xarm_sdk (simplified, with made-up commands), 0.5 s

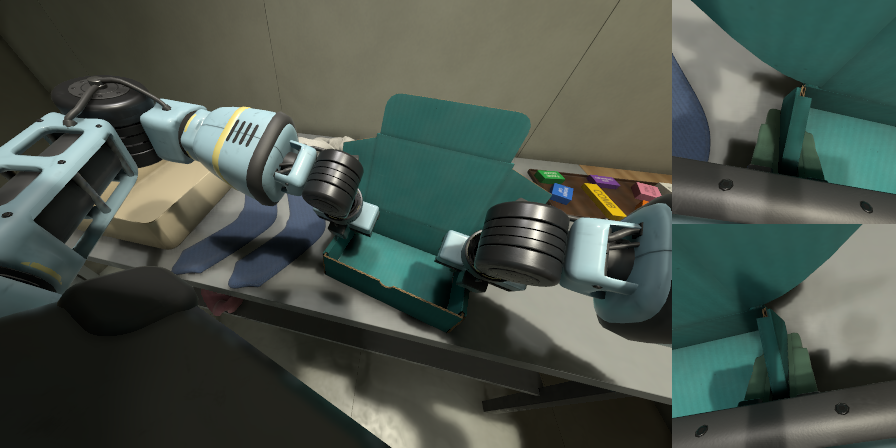R 533 -53 822, 47 1 -88, 2 -100 -1, 9. L 529 171 818, 46 2 -89, 3 -100 0, 9. Base. Head 30 47. Camera 215 38 1191, 60 34 -73, 50 -87 0
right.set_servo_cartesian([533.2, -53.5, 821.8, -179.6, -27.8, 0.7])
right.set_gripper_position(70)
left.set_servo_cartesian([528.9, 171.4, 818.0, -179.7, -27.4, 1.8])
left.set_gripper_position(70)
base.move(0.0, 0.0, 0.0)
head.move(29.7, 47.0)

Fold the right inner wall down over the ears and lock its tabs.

right.set_servo_cartesian([535.5, -49.9, 799.9, -178.9, -27.8, 0.6])
right.set_gripper_position(58)
left.set_servo_cartesian([530.5, 172.0, 800.9, -179.5, -28.3, 1.7])
left.set_gripper_position(34)
base.move(-0.1, 0.0, 0.0)
